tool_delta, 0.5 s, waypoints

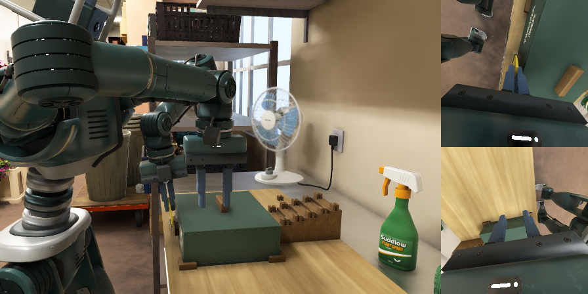R -10 214 678, 0 100 0, -98 0 -19, 35. L -126 302 907, 14 99 5, 97 -14 18, 4. Base. Camera 407, 0 16 99, 100 -1 0

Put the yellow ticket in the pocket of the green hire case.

R500499500500500500500 L498499506504501500501 B500500500
